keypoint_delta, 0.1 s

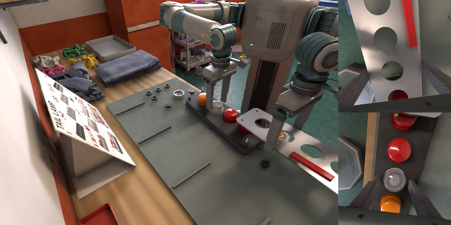R 160 471 642, 0 100 0, -82 0 -57, 68. L 314 441 410, 0 100 0, -85 0 -53, 122. Base. Camera 546, -4 62 78, 100 7 0

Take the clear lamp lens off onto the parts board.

R500500500481500487519500514 L500499500509501505492501495
